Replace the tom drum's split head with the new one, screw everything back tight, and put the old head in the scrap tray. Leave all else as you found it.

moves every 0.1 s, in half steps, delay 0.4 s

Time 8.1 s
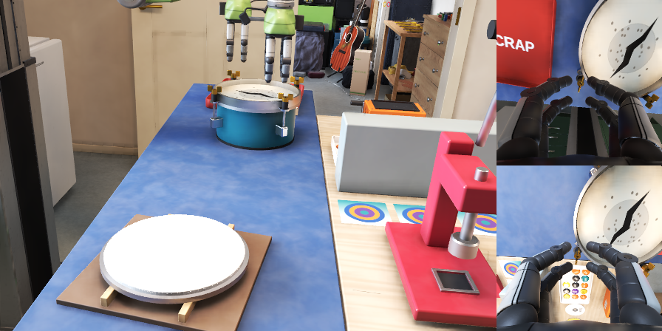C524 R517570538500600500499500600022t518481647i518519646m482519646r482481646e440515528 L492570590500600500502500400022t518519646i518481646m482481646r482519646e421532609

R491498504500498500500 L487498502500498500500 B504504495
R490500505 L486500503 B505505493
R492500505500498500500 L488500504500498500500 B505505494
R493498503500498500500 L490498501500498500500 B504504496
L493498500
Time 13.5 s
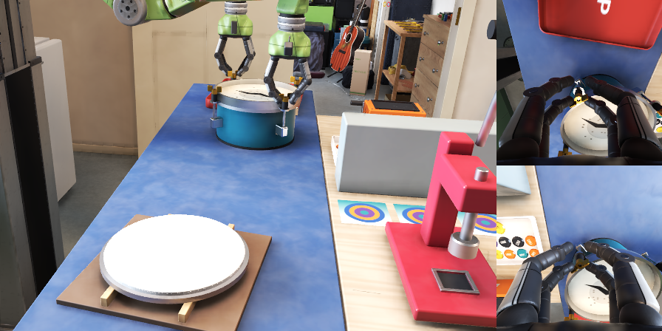C524 R523581533500600500400500502016t518484647i518516647m482517647r482484647e446513527 L490581594501600500600499505015t518516646i518484646m482483647r482516647e419545612

R505496503500454500500m500498499 L490498485500390500500
R502496504500466500500e508506502 L494496487499404502500
R493492500500522500500m500497499 L498492499499484502500m500504498
R484486495501584498500 L503488511500570500500
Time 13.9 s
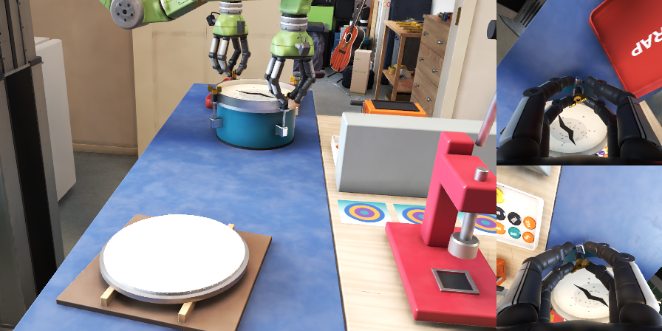C524 R525581533500600500406500467016t518484647i518516647m482516647r482483647e447513527 L487581592501600500564500577015t518516646i518484646m482483647r482516647e418546612

R479482496501614498500m500499499r500502499 L506482518501612498500
R478482501500620500500m500501500r500500499 L507480516500620500500r500501500
R479482504499620502500r500499500 L509482512500620500500m500500501
R481486507501618503500 L514484508500618500500m500498501
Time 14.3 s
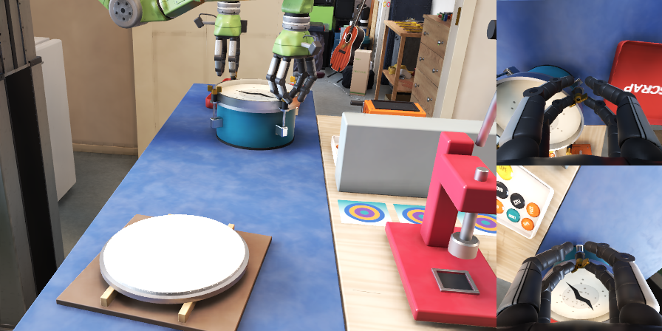C524 R525580533500600500411500455016t518484647i518516647m482516647r482484647e448514527 L486580590500600500516500599015t518516646i518484646m482484647r482515646e417545612

R484492511502618501500 L516490505500618500500
R489494514500620500500 L518492501501618498500
R490496517500620500500e500506507 L515496498501620498500
R491496518502618501500e502502508 L513496494499620497500
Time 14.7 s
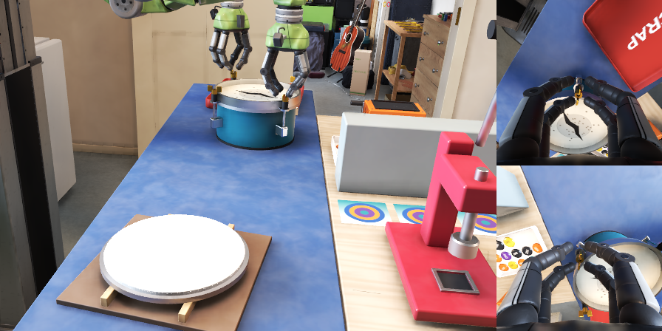C524 R521576533501600500408501539016t518484647i518516647m482515646r482485646e444519527 L488576593500600500585500552015t518516646i518484646m482487645r482516646e418539613

R497498517502618501500 L511498490498618499500
R501500517500618500500 L508500486500618500500
R507498516500620500500 L508498484501618498500
R508500514500620500500 L503498483499618497500
